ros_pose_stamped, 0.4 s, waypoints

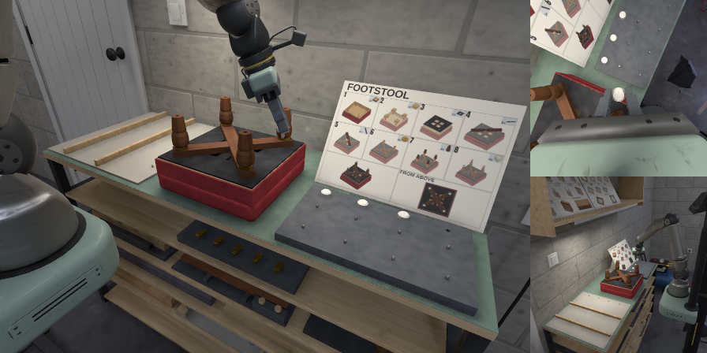R 453 -241 234, 19 -35 -92, -88 -47 0, 24. Base. Camera -91 -503 457, 75 42 -51, 50 -87 2
pose: {position: {x: 0.4531, y: -0.2406, z: 0.2340}, orientation: {x: 0.840, y: -0.503, z: 0.175, w: 0.104}}
gripper: {position: 0.0239}
base: {forward: 0.0000, left: 0.0000, turn_left: 0.000}

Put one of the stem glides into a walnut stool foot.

pose: {position: {x: 0.4322, y: -0.1716, z: 0.2541}, orientation: {x: 0.839, y: -0.505, z: 0.171, w: 0.106}}
gripper: {position: 0.0000}
base: {forward: 0.0000, left: 0.0004, turn_left: 0.000}
